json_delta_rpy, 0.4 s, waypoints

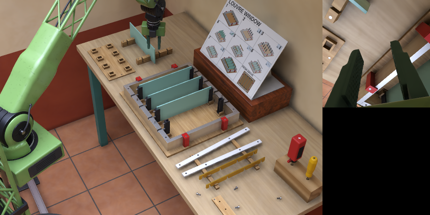R 922 100 131, 0 0 -100, 59 -81 0, 40. Base. Camera -417 -1197 1493, 53 50 -69, 68 -73 -1

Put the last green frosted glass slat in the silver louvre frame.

{"arm": {"position": {"x": 55.2, "y": 113.0, "z": -1.1}, "rotation": {"roll": 0.0, "pitch": -0.2, "yaw": 25.0}}}
